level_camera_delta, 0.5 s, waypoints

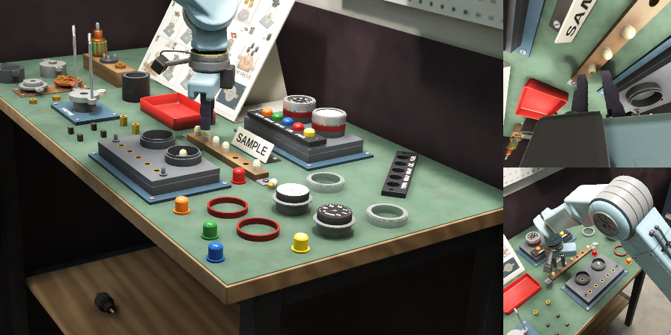R -62 445 1384, 0 100 0, -14 0 -99, 19. Camera 496, 1 36 93, 100 -3 0

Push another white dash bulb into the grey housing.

R500523499500500500481
